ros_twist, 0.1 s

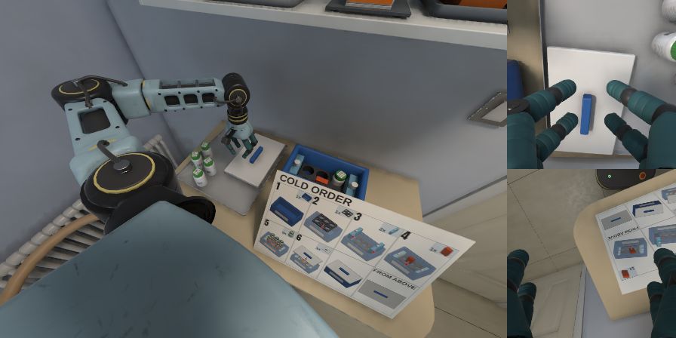R 353 -259 388, 0 0 -100, 0 100 0, 112, tips 19 -66 131, 19 66 131, -19 66 131, -19 -66 131. L 367 390 173, 1 0 -100, -36 93 -1, 27, tips 19 21 131, 19 -22 131, -19 -21 131, -19 21 131. Base. Head 46 53. Camera 104 54 622, 42 43 -80, 72 -70 0

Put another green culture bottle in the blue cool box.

right_twist: {linear: {x: 0.000, y: 0.000, z: 0.000}, angular: {x: 0.00, y: 0.00, z: 0.00}}
right_gripper: {position: 0.112}
right_thumb: {thumb_x: 0.000, thumb_y: 0.000, thumb_z: 0.000}
right_index: {index_x: 0.000, index_y: 0.000, index_z: 0.000}
right_middle: {middle_x: 0.000, middle_y: 0.000, middle_z: 0.000}
right_ring: {ring_x: 0.000, ring_y: 0.000, ring_z: 0.000}
left_twist: {linear: {x: -0.140, y: 0.191, z: -0.011}, angular: {x: 0.00, y: -0.01, z: -0.05}}
left_gripper: {position: 0.026}
left_thumb: {thumb_x: 0.000, thumb_y: 0.000, thumb_z: 0.000}
left_index: {index_x: 0.000, index_y: 0.000, index_z: 0.000}
left_middle: {middle_x: 0.000, middle_y: 0.000, middle_z: 0.000}
left_ring: {ring_x: 0.000, ring_y: 0.000, ring_z: 0.000}
cmd_vel: {linear: {x: 0.000, y: 0.000}, angular: {z: 0.00}}
head: {pan: 0.00, tilt: 0.00}
